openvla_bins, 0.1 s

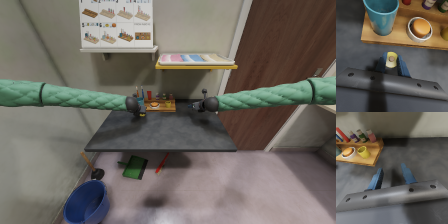R 179 -46 808, -31 -2 95, 93 -21 30, 49. L -194 4 839, 9 23 97, 99 8 -12, 27. Base. Head 0 34. Camera 514, 0 -82 -57

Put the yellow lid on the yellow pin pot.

128 128 128 128 128 128 114 128 128 128 128 128 128 44 128 128 128 128 128
